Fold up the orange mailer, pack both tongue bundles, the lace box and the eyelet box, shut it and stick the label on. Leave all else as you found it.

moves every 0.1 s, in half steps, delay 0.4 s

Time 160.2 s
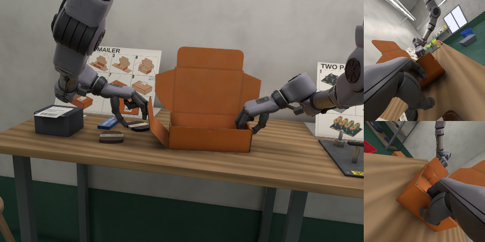C517 R560581493479596519402479496004t515540621i522559623m505559623r488544557l472540551e603515415 L470573492547588502412547497043t515481624i523423625m505424624r489460565l473462558e447505430

L571496496500500500500t499503500i500499500m500498500
L559504497500498504500t500501500i500499500
L547508495501500512500
L531512496500500520500i500497500
L519512494499498522500i500499500m500498501
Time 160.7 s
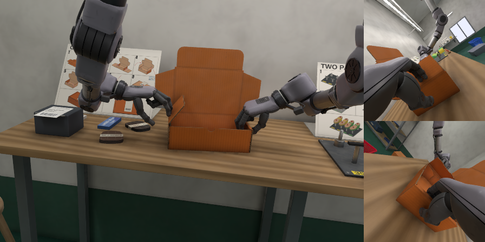C517 R560581493479596519402479496004t515540621i522559623m505559623r488544557l472540551e603515415 L491570492557582501418557498042t515482624i523426625m505425625r489460566l473462559e457510427

L511512495503498523500
L505512495505498523500m500499501
L501512494505498525500t500499500m500499501
L501514494505496523500t500496500
L503514494506496521500t500495500i500502500m500503499
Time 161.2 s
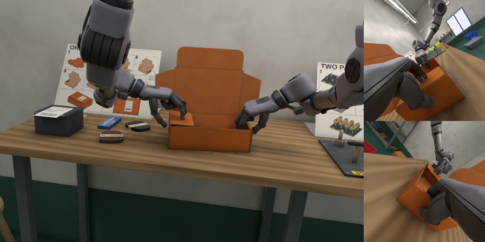C517 R560581493479596519402479496004t515540621i522559623m505559623r488544557l472540551e603515415 L499573492544590503410544498048t515484624i523422625m505421625r489460566l473462559e461512421

L501520494508496519500t500493499i500504500m500505499r500500498l500500499
L495526495512496518500t500494499i500505500m500505499l500500498
L493522493512498518500i500505500m500504500r500500497
L495510495510498515500t500496500i500504500m500503500l500500498
L496506496506500517500i500504500m500503500
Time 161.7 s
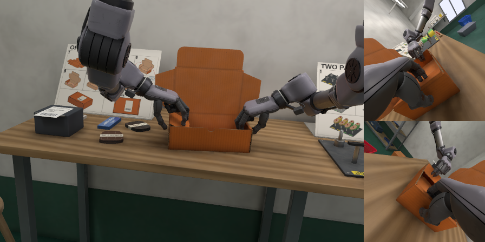C517 R560581493479596519402479496004t515540621i522559623m505559623r488544557l472540551e603515415 L499576491525596510403526497042t515479624i523422625m505422625r489460566l473462559e463513415

L494506497502500518500t500497500i500505500m500503500
L494506499500500516500t500497499i500505499m500503499
L492506497501500512500i500505499m500504499
L494504497499500508500t500497500
Li500505500
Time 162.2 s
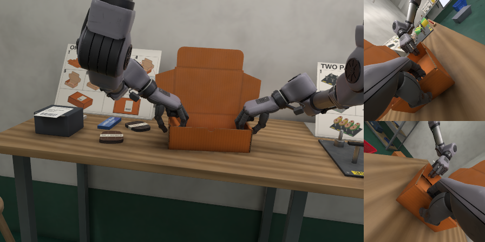C517 R560581493479596519402479496004t515540621i522559623m505559623r488544557l472540551e603515415 L498579491511598518401511497032t515473624i523426625m505427625r489460563l473462557e464513410

hold
Lt500499500m500503500
Lt500499500i500505499m500503500
L496504498t500499500
hold
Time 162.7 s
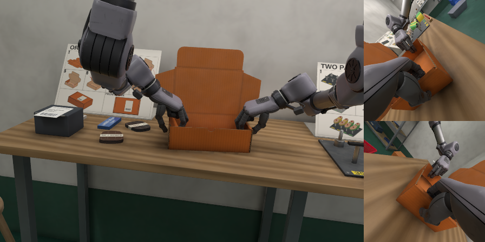C517 R560581493479596519402479496004t515540621i522559623m505559623r488544557l472540551e603515415 L497580491504598518400505497026t515470623i523428626m505429624r489460562l473462556e464513410

hold
L494504497
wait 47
L492504497499500490500
L490502497501500474500
L486502496502500464500t500498499i500505499m500503499
L486502496500500462500
L486504496500500464500i500505499m500504499
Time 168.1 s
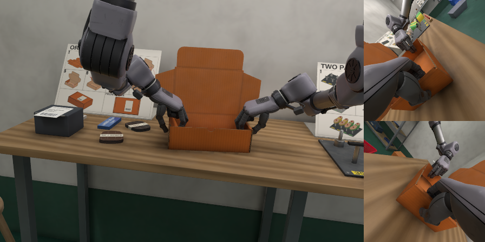C517 R560581493479596519402479496004t515540621i522559623m505559623r488544557l472540551e603515415 L498580491507598518400508497024t515469623i523429625m505430625r489460562l473462556e464513410

L486504496500500466500t500497499i500505499
L491508495500498484500t500496499i500506499m500504499r500500499l500499499
L498512496499498510500t501496499m500505498
L501518494499500528500t501496499i499507499m500506498
L503526492497500530500t501495499r500500499l500500499
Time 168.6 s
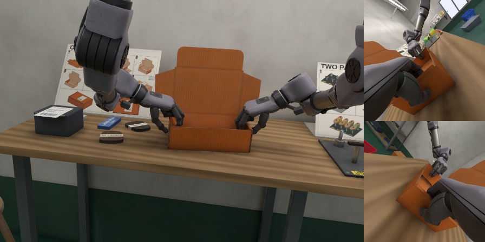C517 R560581493479596519402479496004t515540621i522559623m505559623r488544557l472540551e603515415 L497579491538591518408539498022t515467622i522431625m505431625r489459563l473462556e461512415

L501532488495500524500t500494499i499507499m500506499
L500536486496500514500t500493498i499507498m500506499l500500499
L500538486495500507500t500491498i499508499m500506499
Lt501490497i499508498m500506498r500500503l500500499
Lt501489497i499508498m500507498r500501503
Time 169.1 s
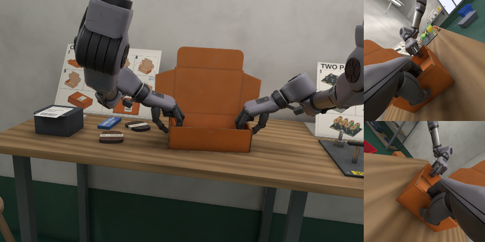C517 R560581493479596519402479496004t515540621i522559623m505559623r488544557l472540551e603515414 L497580491523595520403524498017t516465622i522433625m505433624r488458557l473461555e462513411

Lt501487496i499509498m500507498r500501502
Lt501486496i499509498m500507498l500499499
Lt501485495m500508498r500501502
Lt501484494i499510497m500508497
hold
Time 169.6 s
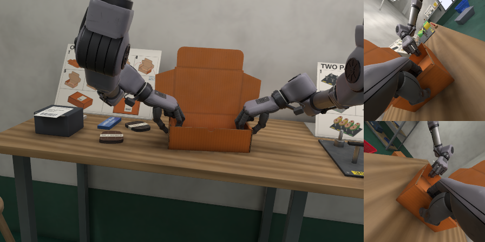C517 R560581493479596519402479496004t515540621i522559623m505559623r488544557l472540551e603515414 L497580492520596521402521498014t516464622i522436625m505436624r488457556l473461554e463513411

Lt502482493i499510497m500508497r500501501l500500499
hold
L498536486494498503500t502480492i499511496m500509496
L500536486493498509500
L502536486492498515500t502479491i499512496m500510496r500501500l500499499
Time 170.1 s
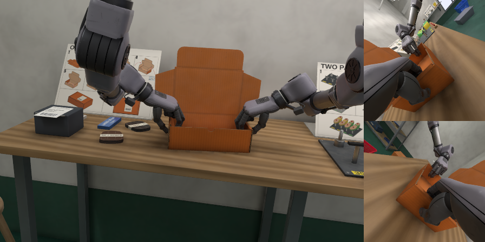C517 R560581493479596519402479496004t515540621i522559623m505559623r488544557l472540551e604515414 L497580491520596521402520499012t516464622i522437625m505437624r488457556l472461553e463513411

L502534486492498517500
L502534486492498517500
L504534486492500517500
L504534486494500515500
Lr500500502
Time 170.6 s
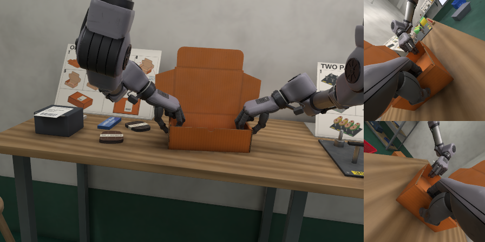C517 R560581493479596519402479496004t515540621i522559623m505559623r488544557l472540551e604515414 L497581492510597520401510498009t516463622i522439624m505439623r488457555l472460551e464513410

L502532486494498501500
Li500505498m500504498
hold
hold
L502534484
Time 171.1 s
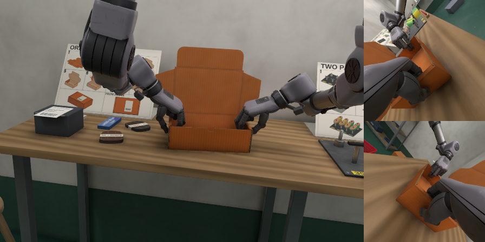C517 R560581493479596519402479496004t515540621i522559623m505559623r488544557l472540551e604515414 L497581492499598520400499498004t516462621i521443623m505443622r488457553l472460551e466514409

L502536484
L502538484
L502540482
hold
hold
hold
